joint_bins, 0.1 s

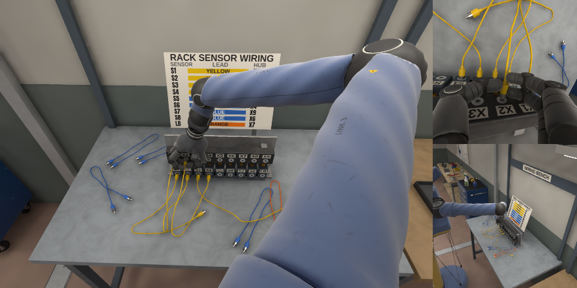R joints 98 39 -118 101 -51 10 59, 771 -146 130, -1 29 -96, -7 95 29, 5, tips 0 -15 158, 15 11 160, -15 14 161. Torso joints 850. Base. Camera 157 -264 853, 72 -1 -70, -2 -100 0

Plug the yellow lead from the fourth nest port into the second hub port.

128 128 128 127 128 129 127 0 128 128 128 128 128 128 128 128 128 128 128 128 128
